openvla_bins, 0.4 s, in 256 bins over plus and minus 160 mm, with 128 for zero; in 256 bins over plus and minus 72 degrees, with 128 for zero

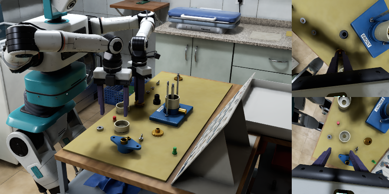R -118 55 1285, -1 91 42, 99 7 -13, 77. L -29 9 1568, 0 91 42, 54 36 -76, 17. Base. Camera 713, 1 -91 -42

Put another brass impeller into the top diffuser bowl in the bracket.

128 128 128 128 128 128 152 155 86 89 128 116 122 0 128 128 128
